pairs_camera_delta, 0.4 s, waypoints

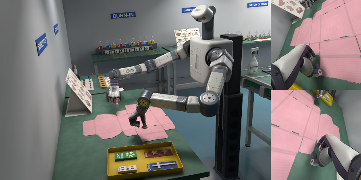R -123 106 1914, 9 89 44, -5 44 -89, 14, tips 17 27 107, 17 67 108, 6 44 74, -10 40 66, -21 39 60. L 31 221 1530, 18 96 23, 64 6 -76, 16, tips 17 -25 107, 18 -68 108, 6 -44 75, -10 -40 66, -21 -39 60. Base. Camera 1544, -7 -95 -31

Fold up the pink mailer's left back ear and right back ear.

R: position x=+7 y=+3 z=+4 rotation rx=-5.7 ry=-3.9 rz=-1.4 grip=-3 thumb thumb_x=+0 thumb_y=+2 thumb_z=-1 index index_x=+0 index_y=-3 index_z=+0 middle middle_x=+0 middle_y=+0 middle_z=+1 ring ring_x=+0 ring_y=+1 ring_z=+0 little little_x=+0 little_y=+0 little_z=-1 | L: position x=-15 y=+2 z=+10 rotation rx=+4.9 ry=+6.5 rz=+5.3 grip=-5 thumb thumb_x=+0 thumb_y=-3 thumb_z=-1 index index_x=+0 index_y=+3 index_z=+0 middle middle_x=+0 middle_y=+0 middle_z=-1 ring ring_x=+0 ring_y=+0 ring_z=+0 little little_x=+0 little_y=+0 little_z=-1 | base forward=+0 left=+0 turn_left=+0.0
